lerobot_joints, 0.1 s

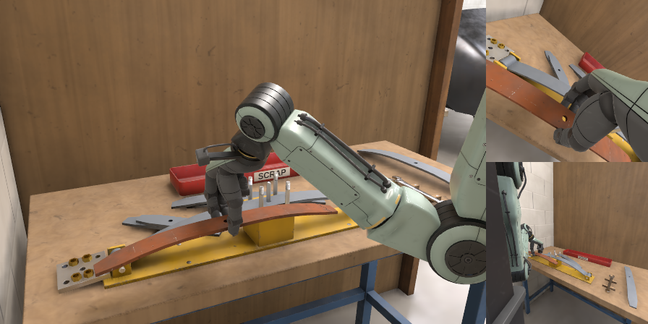R joints -20 3 124 -28 -102 39, 523 75 126, -3 0 -100, 85 -52 -2, 39, tips 20 26 148, 31 84 150, 8 85 150, -14 52 67. Torso joints 734. Base. Camera 85 653 516, 53 -77 -35, -82 -57 0
{"j1.pos": -20.2, "j2.pos": 3.0, "j3.pos": 123.8, "j4.pos": -28.4, "j5.pos": -101.7, "j6.pos": 39.0, "grip.pos": 34, "thumb_x.pos": 19.6, "thumb_y.pos": 26.4, "thumb_z.pos": 148.4, "index_x.pos": 30.9, "index_y.pos": 84.5, "index_z.pos": 149.8, "middle_x.pos": 7.8, "middle_y.pos": 84.6, "middle_z.pos": 149.6, "ring_x.pos": -13.7, "ring_y.pos": 52.1, "ring_z.pos": 67.2, "t1.pos": 734.4, "forward.pos": 0.0, "left.pos": 0.0, "turn_left.pos": 0.0}

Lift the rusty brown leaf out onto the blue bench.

{"j1.pos": -20.2, "j2.pos": 0.5, "j3.pos": 120.4, "j4.pos": -27.9, "j5.pos": -96.2, "j6.pos": 42.0, "grip.pos": 21, "thumb_x.pos": 21.7, "thumb_y.pos": 55.7, "thumb_z.pos": 140.1, "index_x.pos": 29.6, "index_y.pos": 69.0, "index_z.pos": 145.9, "middle_x.pos": 7.1, "middle_y.pos": 70.7, "middle_z.pos": 145.1, "ring_x.pos": -13.7, "ring_y.pos": 52.1, "ring_z.pos": 67.2, "t1.pos": 734.7, "forward.pos": 0.1, "left.pos": 0.0, "turn_left.pos": 0.0}
